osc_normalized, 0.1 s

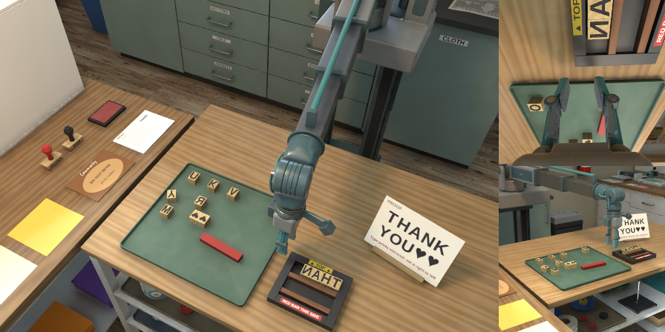R 902 120 70, 0 0 -100, 100 0 0, 37. Camera 1484 329 997, -60 -32 -73, -47 88 0

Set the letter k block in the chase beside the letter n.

[-0.058, -0.158, 0.010, 0.000, 0.000, 0.000, 0.23]
